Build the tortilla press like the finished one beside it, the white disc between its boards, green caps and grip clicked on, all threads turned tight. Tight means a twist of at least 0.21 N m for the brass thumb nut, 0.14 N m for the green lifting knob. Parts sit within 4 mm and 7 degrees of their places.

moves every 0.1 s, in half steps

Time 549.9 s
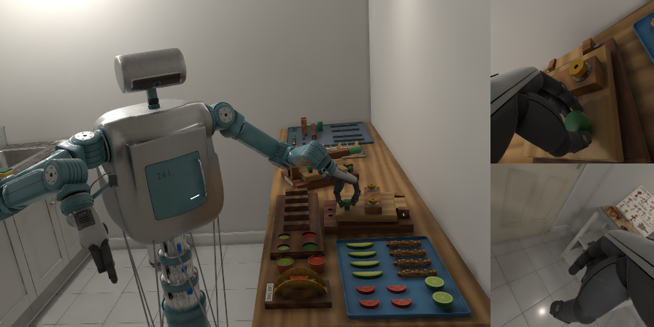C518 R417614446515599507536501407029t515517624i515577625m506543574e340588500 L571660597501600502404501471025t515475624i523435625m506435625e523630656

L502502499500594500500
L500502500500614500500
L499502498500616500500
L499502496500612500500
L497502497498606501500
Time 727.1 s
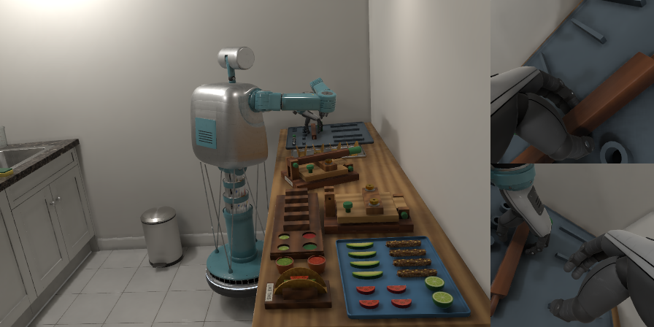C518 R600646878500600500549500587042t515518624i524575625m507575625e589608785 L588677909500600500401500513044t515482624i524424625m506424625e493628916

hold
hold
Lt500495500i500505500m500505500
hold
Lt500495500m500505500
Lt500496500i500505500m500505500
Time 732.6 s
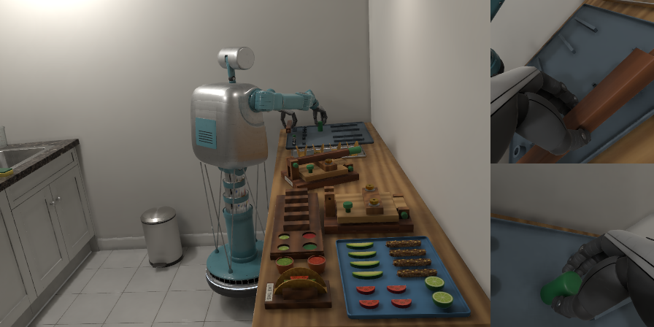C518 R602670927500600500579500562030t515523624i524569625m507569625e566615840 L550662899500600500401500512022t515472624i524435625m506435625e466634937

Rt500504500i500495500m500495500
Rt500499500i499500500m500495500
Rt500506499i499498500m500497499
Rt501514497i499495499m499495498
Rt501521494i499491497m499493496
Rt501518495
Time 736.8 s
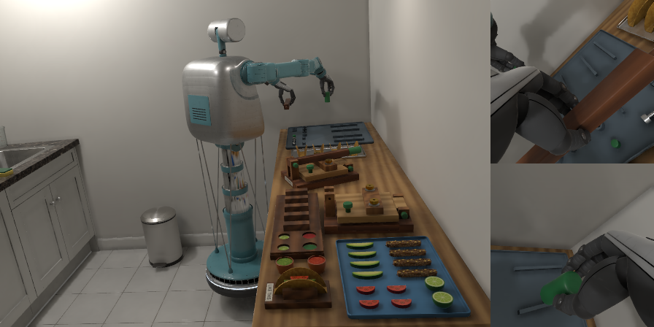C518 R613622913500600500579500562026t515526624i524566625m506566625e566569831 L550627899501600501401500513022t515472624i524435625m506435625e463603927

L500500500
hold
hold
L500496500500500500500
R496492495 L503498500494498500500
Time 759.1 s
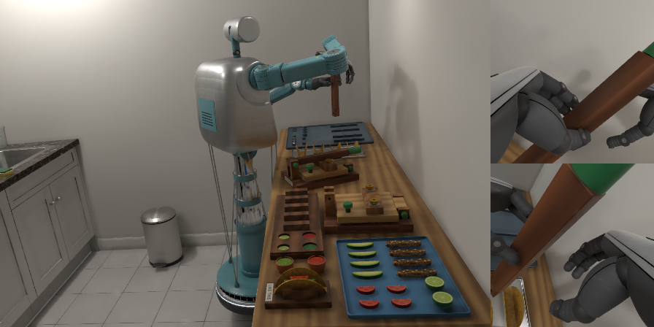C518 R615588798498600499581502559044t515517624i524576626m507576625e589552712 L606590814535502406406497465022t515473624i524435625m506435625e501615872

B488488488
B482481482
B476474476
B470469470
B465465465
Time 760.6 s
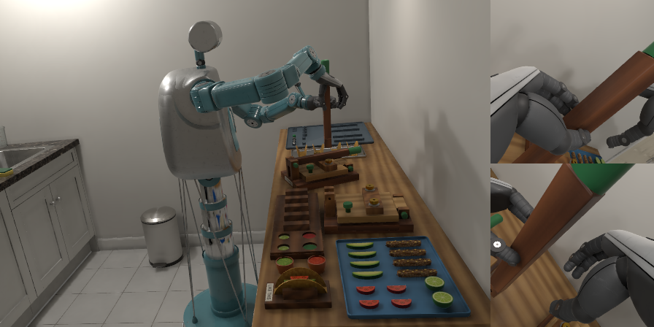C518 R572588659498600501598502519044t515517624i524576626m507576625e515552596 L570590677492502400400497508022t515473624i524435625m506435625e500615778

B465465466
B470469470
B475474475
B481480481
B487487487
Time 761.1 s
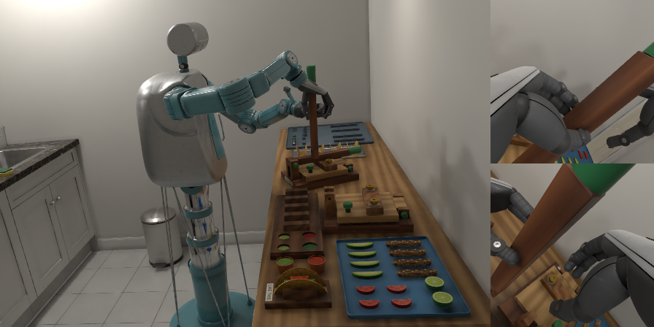C518 R553588631498600501600502510044t515517624i524576626m507576625e488552571 L553590649483502402402497517022t515473624i524435625m506435625e493615754

B494493493
B499496497
B503492494
B506484488
B509474481
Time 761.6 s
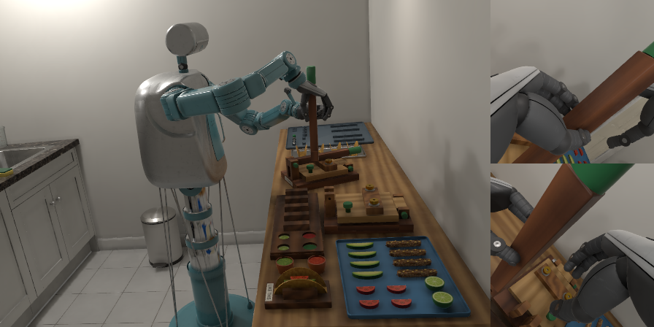C518 R552588622498600500600502506044t515517624i524576626m507576625e484552565 L553590641479502402402497521022t515473624i524435625m506435625e495615747

B512465474
B514457469
B515451465
B517446460
B518442457
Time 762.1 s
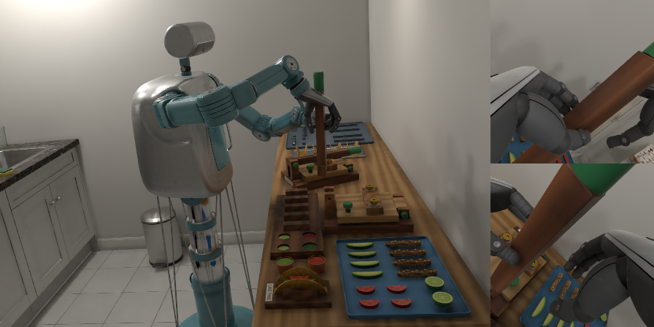C518 R550588578498600501600502493044t515517624i524576626m507576625e475552533 L552590597466502406406497534022t515473624i524435625m506435625e509615713

B519439455
B520437453
B520436452
B519436453
B519438455
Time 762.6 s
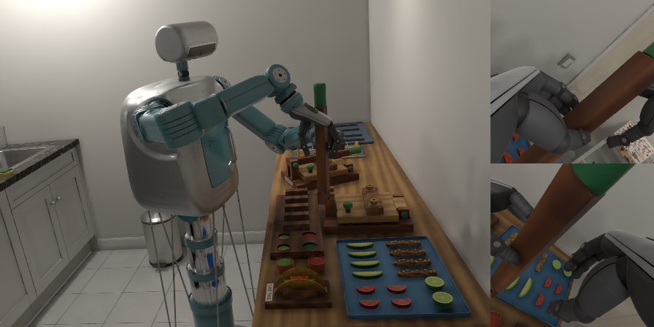C518 R537588521498600501597502475044t515517624i524576626m507576625e455552491 L543590539450502414414497550022t515473624i524435625m506435625e521615662

B518442457
B517446460
B515451464
B514458469
B512466474
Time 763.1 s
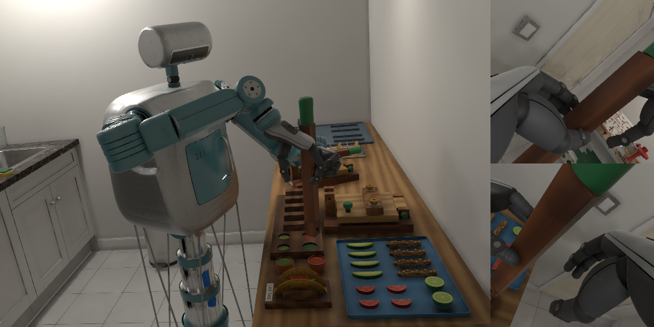C518 R519588479499600502592502462044t515517624i524576626m507576625e433552460 L528590496438502422421497562022t515473624i524435625m506435625e524615619

B509474480
B506482486
B503490493
hold
Lt503478493
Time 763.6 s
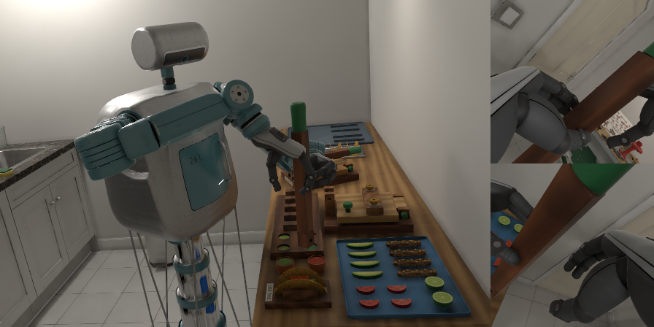C518 R514588469499600502591502458044t515517624i524576626m507576625e426552451 L523590486435502424424497565022t515473624i524435625m506435625e523615605

hold
hold
hold
hold
hold
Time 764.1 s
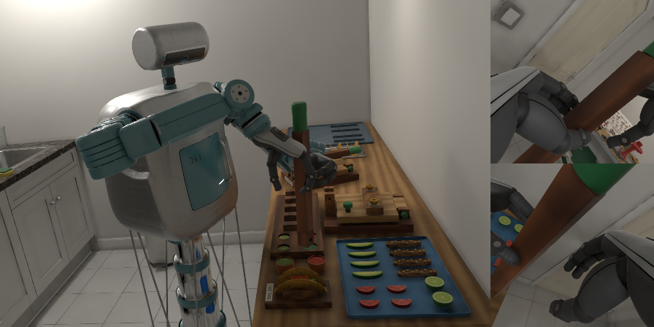C518 R514588470498600502591502458044t515517624i524576626m507576625e426552451 L523590486435502424424497565022t515473624i524435625m506435625e523615606

hold
hold
L510504520511502488500
L523510544523504477500
L539514569533506465500
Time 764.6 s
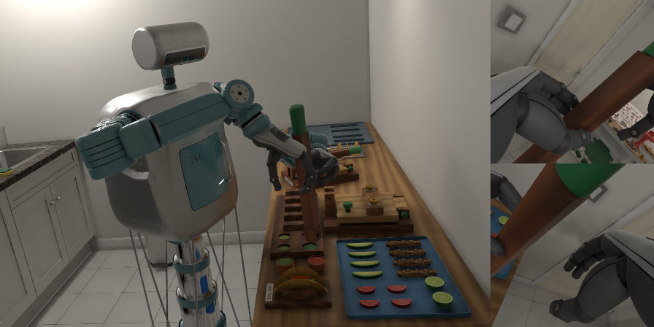C518 R514588470499600502591502458044t515517624i524576626m507576625e426552451 L526593492435518426425499566022t515473624i524435625m506435625e527612609

L546518582543508455500
L549520590547508451500
L549522590549508449500
L549524590549508449500
L547524590549508449500
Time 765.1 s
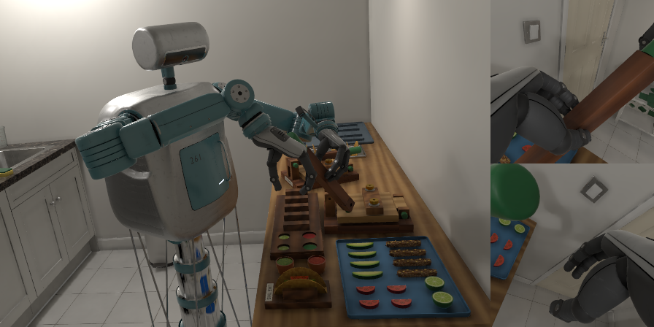C518 R514588470499600502591502458044t515517624i524576626m507576625e426552451 L540601517452572450430503571022t515473624i524435625m506435625e540596625

L545524588549508449500
L545526588549508449500
L545528588550508451500e514448531
L544528587550504454500
L544528587540488467500
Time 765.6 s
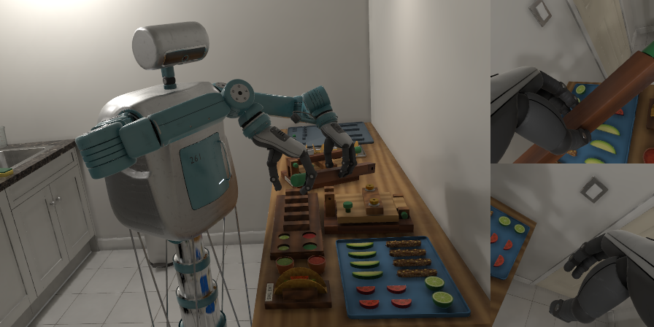C518 R514588470499600502591502458044t515517624i524576626m507576625e426552451 L554609542490599490434501575022t516473624i524435625m506435625e544582635

L545530585530466482500
L544526578514448498500
L539524569504436510500
L535522565498432515500
L535522565498430515500
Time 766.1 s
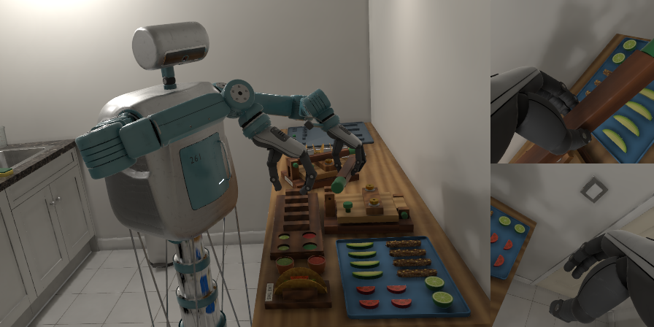C518 R514588470498600502591502458044t515517624i524576626m507576625e426552451 L565617561489599494406491532022t516473624i524435625m506435625e542583643

L535522565498430515500e494502521
L535522565499432514500e494500521
L537522566499432514500e495502518
L537522566498432515500e493504517
L535522565496432514500e495502515
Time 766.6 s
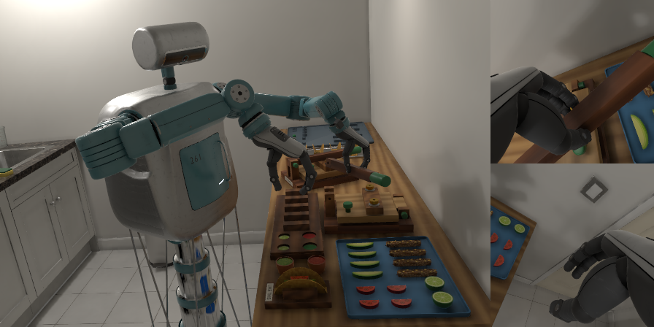C518 R514588470498600502591502458044t515517624i524576626m507576625e426552451 L574623579482597482407478470022t516473624i524435625m506435625e541584649

L535520565498432513500
L534522566499430514500
L534520566498430515500
L534520566498432515500
L533522565499432514500
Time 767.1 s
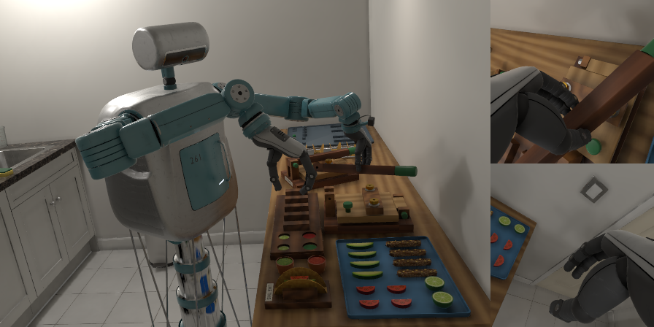C518 R514588470499600502591502458044t515517624i524576626m507576625e426552451 L584629596485594469447466422022t516473624i524435625m506435625e539585652

L531522563498434513500
L529522557498440513500e500494506
L521522543499456508500t501478493e501488504
L513522524501476504500e500492503
L505514509501490502500
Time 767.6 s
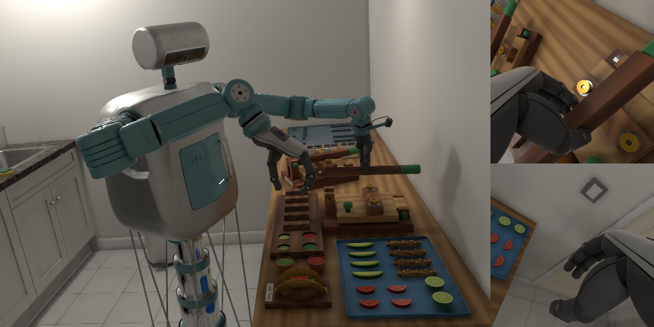C518 R514588470499600501591502458044t515517624i524576626m507576625e426552451 L590635607491593463485462409022t516473624i524435625m506435625e539584653

hold
hold
hold
L513506499507502496500
L526516499516502494500
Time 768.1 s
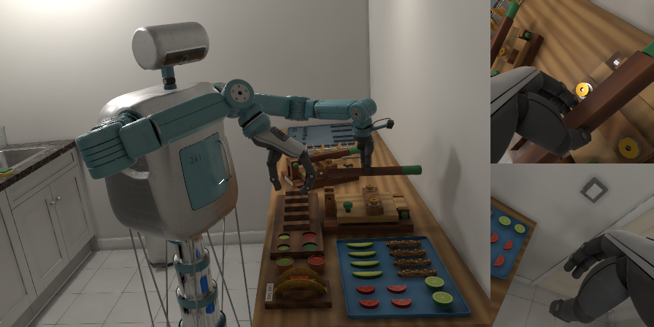C518 R514588470498600501591502458044t515517624i524576626m507576625e426552451 L592636607492594467484466407022t516473624i524435625m506435625e540584651

L530526498520502493500
L530532498520502493500
L518532500512502495500
L506528500
L500516503
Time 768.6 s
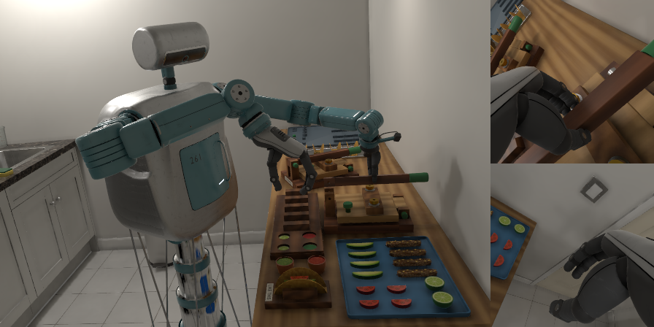C518 R514588470498600501591502458044t515517624i524576626m507576625e426552451 L597644607495597478482477404022t516473624i524435625m506435625e541587643

L500504500
hold
hold
L500506497
L500514497503500500500
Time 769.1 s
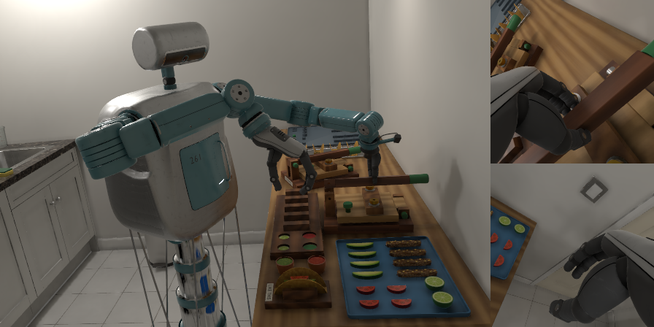C518 R514588470498600501591502458044t515517624i524576626m507576625e426552451 L597645606495597478482477404022t516473624i524435625m506435625e541587643

L500512497t500478493
L500508500
L498506501
L500504503
L501502504
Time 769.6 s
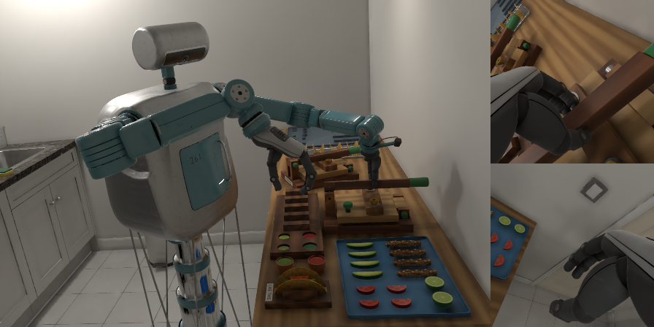C518 R514588470498600502591502458044t515517624i524576626m507576625e426552451 L597648607495598479482478404022t515473624i524435625m506435625e541589642

L502500506
L501498507
L501498507
L498500501511500498500
L498502494524500497500
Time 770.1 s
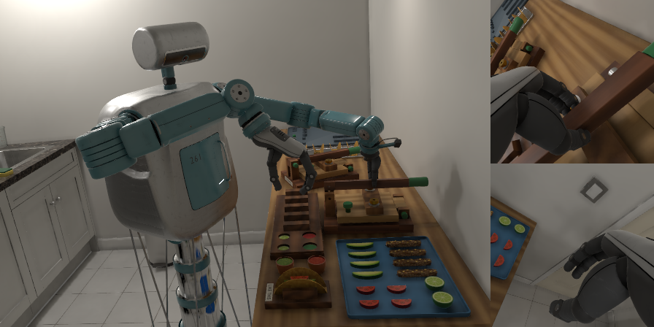C518 R514588470498600501591502458044t515517624i524576626m507576625e426552451 L597648608496599484482484403022t515473624i524435625m506435625e541589642

L498502489530500495500
L499502487530500495500
L499504490519500497500
L499508493
hold
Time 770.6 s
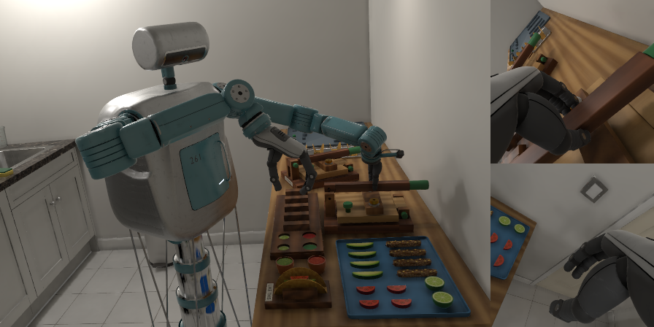C518 R514588470498600501591502458044t515517624i524576626m507576625e426552451 L597650606499600501482501402022t515473624i524435625m506435625e542590632

L499500498
hold
hold
L500508500500498500500
L501516502499496498500
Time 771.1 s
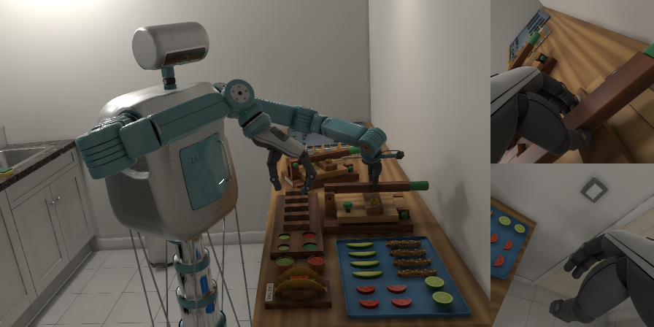C518 R514588470498600502591502458044t515517624i524576626m507576625e426552451 L597651606499600501483500402022t515473624i524435625m506435625e542590631

L500520500499496498500
L500520500
L500518500
L500514500
L500508500
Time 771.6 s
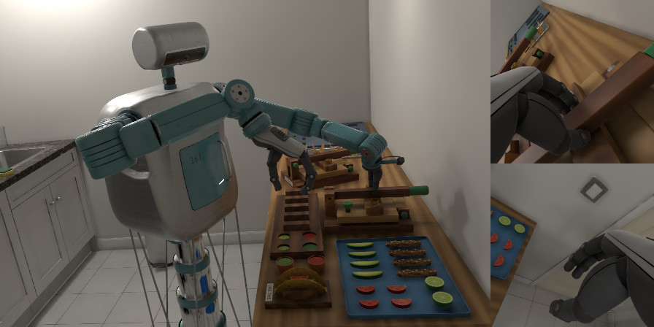C518 R514588470498600502591502458044t515517624i524576626m507576625e426552451 L597656606499600500484500401022t515473624i524435625m506435625e541593630

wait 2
L499502498t501483496i499508498m499509497
Lt500494499i500503499m500503499
Lt500501500i500499500m500499500
Lt500501500i500499500m500499500
L500502500t500502500i500498500m500498500
Lt500502500i500498500m500498500
Lt500505500i500494500m500494500
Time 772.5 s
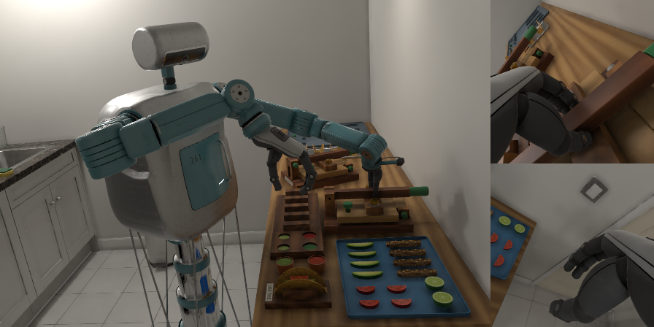C518 R514588470498600502591502458044t515517624i524576626m507576625e426552451 L597656606499600500484500401028t515476625i524432625m506432625e541593629

Lt500505500i500494500m500494500
hold
hold
hold
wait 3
L500478500
